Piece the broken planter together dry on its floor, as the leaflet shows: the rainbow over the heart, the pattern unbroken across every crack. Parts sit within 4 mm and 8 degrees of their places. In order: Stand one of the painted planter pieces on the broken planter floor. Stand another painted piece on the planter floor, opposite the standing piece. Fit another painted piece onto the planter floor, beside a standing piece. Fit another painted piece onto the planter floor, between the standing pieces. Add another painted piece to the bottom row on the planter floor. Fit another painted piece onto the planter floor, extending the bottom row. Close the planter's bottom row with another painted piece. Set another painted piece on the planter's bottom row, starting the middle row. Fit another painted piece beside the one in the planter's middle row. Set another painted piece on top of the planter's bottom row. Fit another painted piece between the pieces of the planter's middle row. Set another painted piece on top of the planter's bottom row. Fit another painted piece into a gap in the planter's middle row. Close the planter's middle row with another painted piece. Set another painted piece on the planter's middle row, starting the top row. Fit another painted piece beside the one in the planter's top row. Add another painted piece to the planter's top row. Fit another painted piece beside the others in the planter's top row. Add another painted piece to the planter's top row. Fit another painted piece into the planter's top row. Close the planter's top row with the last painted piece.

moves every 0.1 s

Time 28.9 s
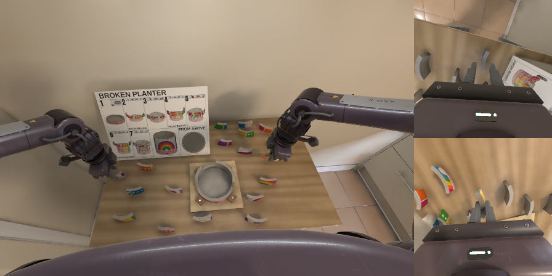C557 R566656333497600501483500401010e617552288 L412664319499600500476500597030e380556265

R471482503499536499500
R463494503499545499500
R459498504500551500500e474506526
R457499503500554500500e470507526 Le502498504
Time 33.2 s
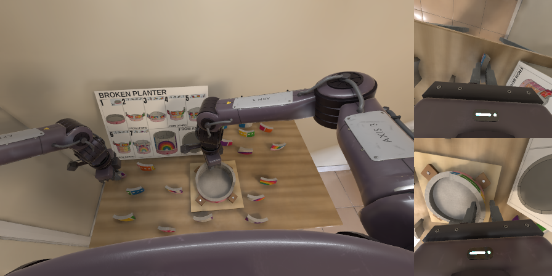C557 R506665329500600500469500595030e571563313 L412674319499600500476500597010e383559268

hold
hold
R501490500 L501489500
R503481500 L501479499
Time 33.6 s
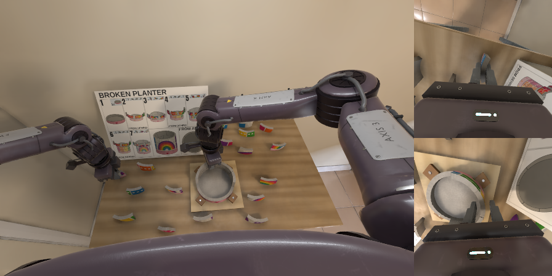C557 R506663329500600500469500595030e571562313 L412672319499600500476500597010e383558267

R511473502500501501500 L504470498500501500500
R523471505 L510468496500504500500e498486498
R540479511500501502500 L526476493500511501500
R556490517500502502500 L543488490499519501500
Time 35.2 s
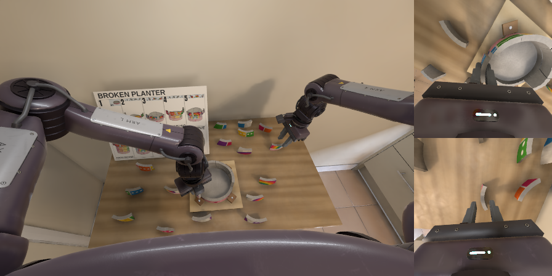C557 R585664355488599497477500597030e610557294 L492664301500600500587501550010e427559302

R497502498 L499503499
R499500498
hold
hold
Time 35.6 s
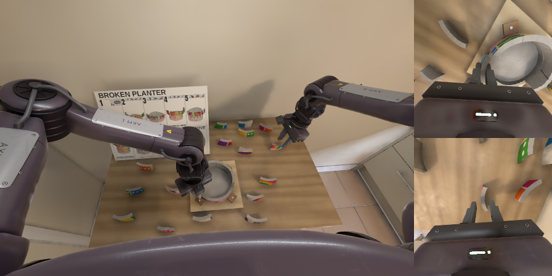C557 R585664355489599498477500597030e611557294 L493665301500600500586500550010e428560303

hold
hold
R497498499 L498499499
R496498498 L497499498
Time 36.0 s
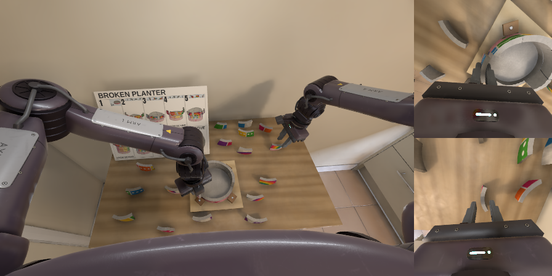C557 R585664355489599498478500597030e610557294 L492665301500600500586500550010e428560303

hold
hold
hold
L501500500
L502500501
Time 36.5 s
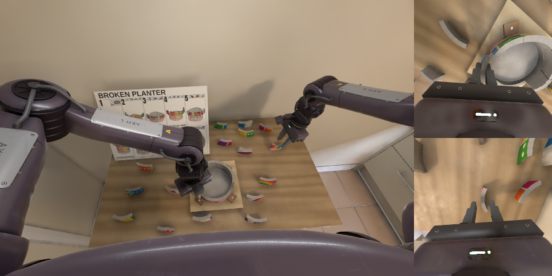C557 R585664355489599498478500597030e610557294 L492665301500600500586500550010e428560303

L503500502
L504501502
L505502502
R499499499 L505502502
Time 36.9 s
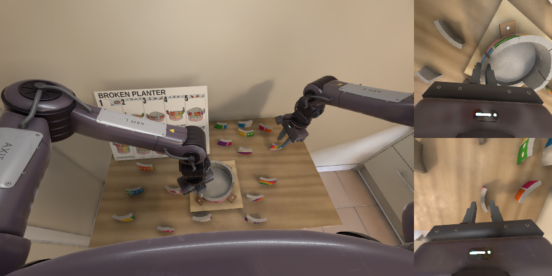C557 R585664355489599498478500597030e610557294 L494665303500600500586500550010e430561303

R499504499 L503501501
R498509498 L500501500
R497514497 L499502499
R497516498500501500470 L499502499500500500520
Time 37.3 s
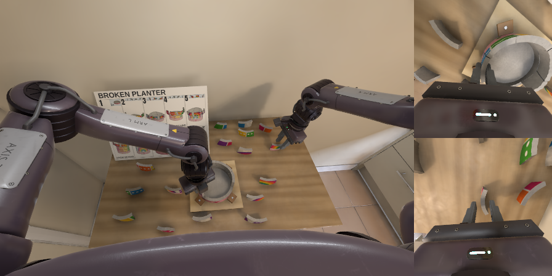C557 R584669355489599497478500597030e609559295 L495666303500600500586500550010e430561303

R498515498
R498511499
R499506499
hold
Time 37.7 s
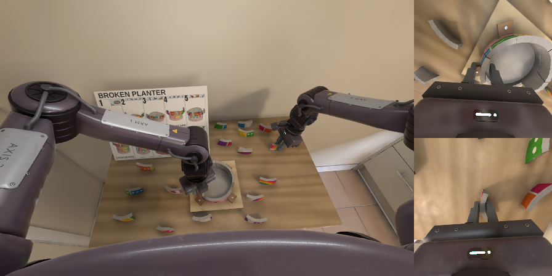C557 R583674355488599497478500598011e607562296 L495667303500600500586500550030e431561303

hold
hold
hold
hold
R499479499 L499490499
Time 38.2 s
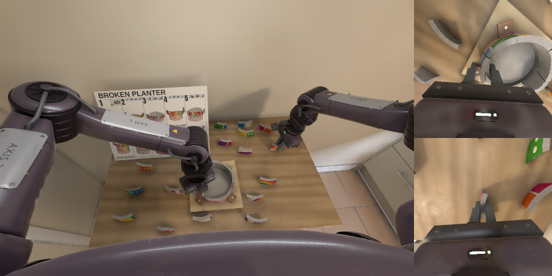C557 R584674355488599497478500598010e608562296 L495667303500600500586500550030e431561303

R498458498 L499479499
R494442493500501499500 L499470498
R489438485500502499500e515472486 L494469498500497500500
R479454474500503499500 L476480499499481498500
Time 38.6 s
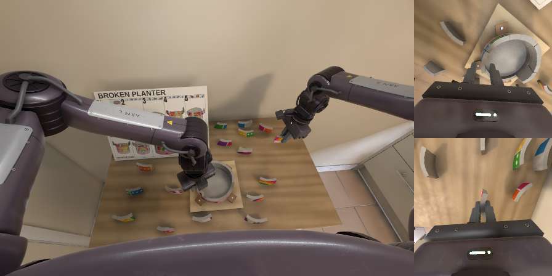C557 R581652352489599499480499598010e615552290 L494656303500600500585500552030e427555303

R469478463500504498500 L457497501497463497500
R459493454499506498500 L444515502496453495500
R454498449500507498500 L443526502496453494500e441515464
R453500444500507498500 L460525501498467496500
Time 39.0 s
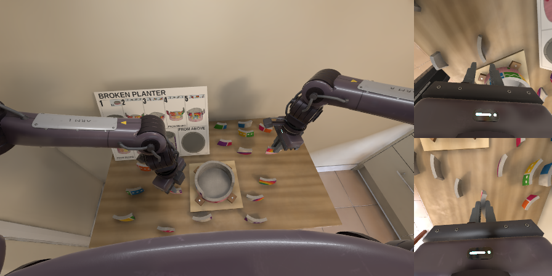C557 R565647333492600500488499599000e620551284 L473660304508600497537500593030e403559290

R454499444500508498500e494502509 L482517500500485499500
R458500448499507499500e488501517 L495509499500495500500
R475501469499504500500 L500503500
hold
